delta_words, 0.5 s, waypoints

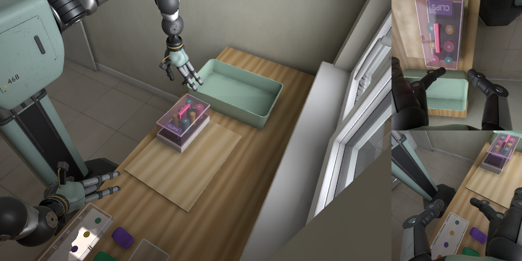R -303 670 359, -2 63 78, 100 -1 3, 52, tips 0 -35 145, 23 103 129, 0 34 146, -23 101 131. L -47 675 834, 6 100 -3, -83 7 56, 43, tips 0 31 145, 23 -102 129, 0 -30 146, -23 -100 131. Base. Camera 923, 3 77 64, 100 -4 0

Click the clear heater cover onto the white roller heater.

done
